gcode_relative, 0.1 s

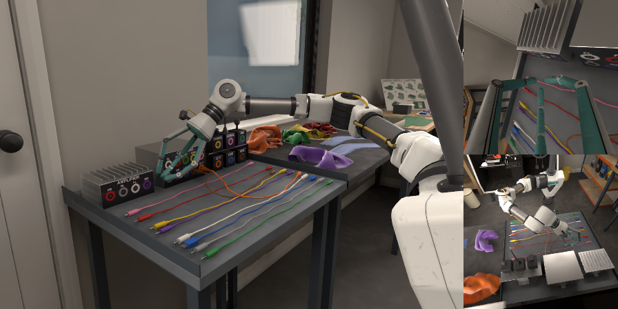R 778 27 78, 22 67 -71, -22 -67 -71, 20, tips 0 -17 199, 14 8 199, -14 8 199. Base. Camera 87 522 357, 64 -72 -26, -75 -66 0

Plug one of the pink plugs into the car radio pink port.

G91 G1 X-0.8 Y10.5 Z-3.9 A-1.4 B0.2 C3.6 S19.9
